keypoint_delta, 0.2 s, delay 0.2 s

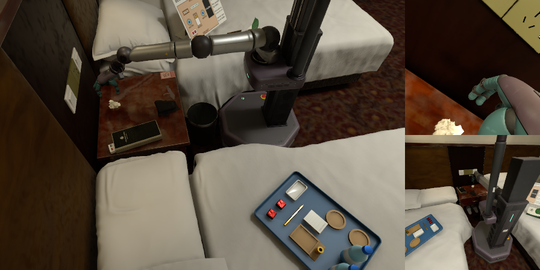R -489 890 931, -10 99 -2, -97 -10 -20, 68, tips 15 5 124, 24 88 125, 6 88 125, -10 40 66, -21 39 59. Base. Camera 1546, -1 80 59, 100 1 0

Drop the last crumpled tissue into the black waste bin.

R502567503490499498512501502t500506500i500495500m500495500r500500500l500500500 B500500500
